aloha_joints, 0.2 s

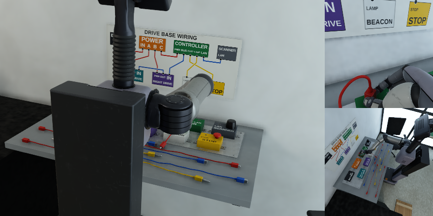R joints 95 7 49 72 33 46 -7, 675 39 58, 53 52 -67, 70 -71 1, 2, tips 17 29 104, 14 50 106, 6 38 53, -8 36 47. Torso joints 771. Base. Camera -851 -412 735, 88 28 -38, 32 -94 5
[1.659, 0.129, 0.848, 1.258, 0.570, 0.811, -0.124, 0.03, 0.017, 0.029, 0.104, 0.014, 0.050, 0.106, 0.006, 0.038, 0.053, -0.008, 0.036, 0.047, 0.771, 0.000, 0.000, 0.000]

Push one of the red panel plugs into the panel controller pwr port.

[1.655, 0.123, 0.846, 1.250, 0.587, 0.800, -0.137, 0.00, 0.017, 0.056, 0.091, 0.019, 0.020, 0.089, 0.006, 0.038, 0.053, -0.008, 0.036, 0.047, 0.771, 0.000, 0.000, 0.000]
